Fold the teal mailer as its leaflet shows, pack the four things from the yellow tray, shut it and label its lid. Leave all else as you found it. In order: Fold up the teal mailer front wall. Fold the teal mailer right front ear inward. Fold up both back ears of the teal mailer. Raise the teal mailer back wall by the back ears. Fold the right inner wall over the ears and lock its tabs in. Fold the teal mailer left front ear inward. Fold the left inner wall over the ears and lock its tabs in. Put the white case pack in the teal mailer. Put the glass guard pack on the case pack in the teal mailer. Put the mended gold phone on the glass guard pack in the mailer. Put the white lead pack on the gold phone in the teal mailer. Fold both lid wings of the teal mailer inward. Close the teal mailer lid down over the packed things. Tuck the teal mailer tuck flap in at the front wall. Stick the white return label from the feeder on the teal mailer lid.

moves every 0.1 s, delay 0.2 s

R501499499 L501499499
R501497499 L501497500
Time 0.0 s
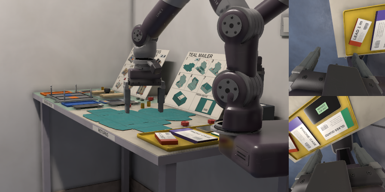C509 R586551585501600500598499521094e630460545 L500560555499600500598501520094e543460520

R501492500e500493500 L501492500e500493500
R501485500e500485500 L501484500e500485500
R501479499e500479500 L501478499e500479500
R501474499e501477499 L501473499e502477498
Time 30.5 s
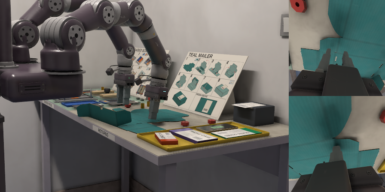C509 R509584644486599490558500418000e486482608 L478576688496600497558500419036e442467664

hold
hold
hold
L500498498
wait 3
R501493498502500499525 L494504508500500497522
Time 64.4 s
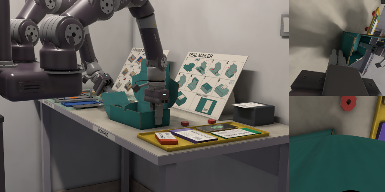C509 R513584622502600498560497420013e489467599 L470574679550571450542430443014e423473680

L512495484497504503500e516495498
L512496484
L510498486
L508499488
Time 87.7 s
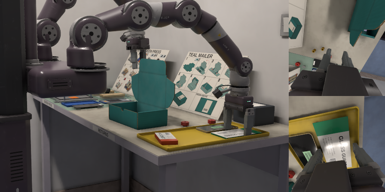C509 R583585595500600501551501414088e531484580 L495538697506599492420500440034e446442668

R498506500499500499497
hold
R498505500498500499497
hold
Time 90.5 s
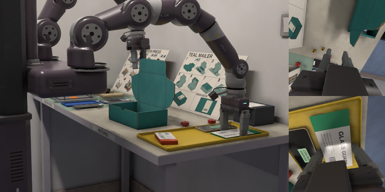C509 R579586595500600500551500414088e530482581 L495538697506599492420500440034e445442668

R499499500500500500497
hold
R499499500500500500497
hold
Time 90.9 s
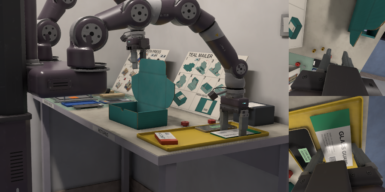C509 R579586595500600500551500414083e530482581 L495538697506599492420500440034e446442668

R498496499500499500497
R491478499500496500500
R481461497500493500500
R463464495500485500500
R447478493500478500500
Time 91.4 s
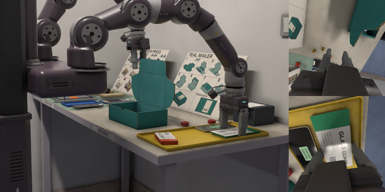C509 R577581595500600500554500416082e527473580 L495538697506599491420500440034e445442668

R439487492500475500500
R438488492500474501500
R438489492499474501500
R438489492499474501500
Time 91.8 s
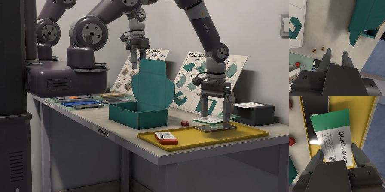C509 R556572592501600501577499436082e517456579 L495538697506599491420500440034e446442668

R437488493499474501500
R438488496500473501500
R444491509500471501500
R450494526499469501500
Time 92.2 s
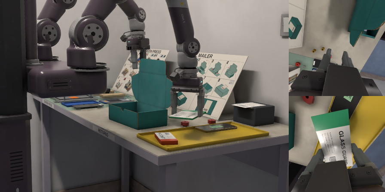C509 R531568589501600500595499468082e504445579 L495538697506599491420500440034e446442668

R461496542499469501500
R468498552500469501500
R471499556501469501500
R472499557501469501500
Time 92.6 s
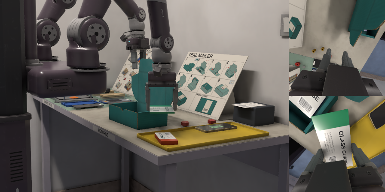C509 R513566601501600499599499511082e494442590 L495538697506599492420500440034e446442668

R473498557501473501500
R474500558501478501500
R479506553501488501500
R483512545
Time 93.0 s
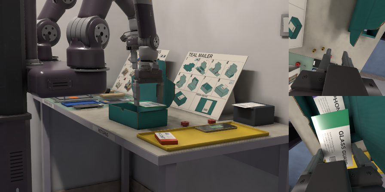C509 R502565625501600499587500550082e484445603 L495538697506599492420500440034e446442668

R490510528
hold
hold
hold
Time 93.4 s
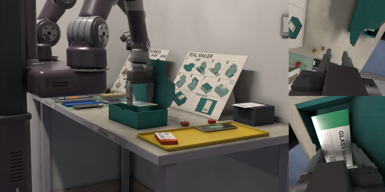C509 R496569640500600499583500556082e482451611 L495538697506599491420500440034e446442668

hold
hold
hold
hold
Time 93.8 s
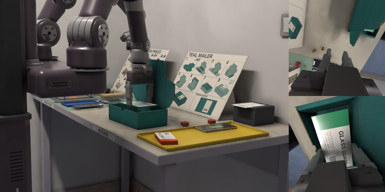C509 R496569640500600500583500555082e482451611 L495538697506599491420500440034e446442668

R500516498
R500531498
R500532499
R500522500
R499515499
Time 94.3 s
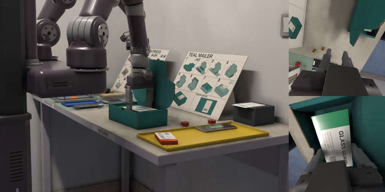C509 R496577640500600500583500556082e484458615 L495538697506599491420500440034e446442668

R499511497
R499506499
hold
hold
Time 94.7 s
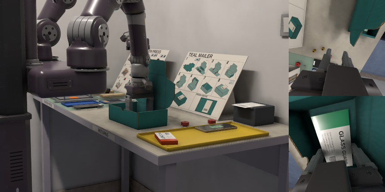C509 R496583640500600500583500555083e485462617 L495538697506599491420500440034e446442668

R500499499
hold
hold
hold
R499499499500500500509
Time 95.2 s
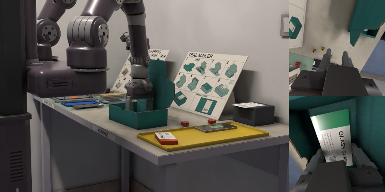C509 R497583640500600500583500556082e485462617 L495538697506599491420500440034e446442668

hold
hold
hold
R500491499
R500470499
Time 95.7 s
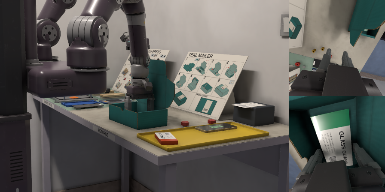C509 R496583640500600500583500556091e485462617 L495538697506599491420500440034e446442668

R501455492500503500500
R502458475500511500500
R507471458500519500500
R514485448500524500500
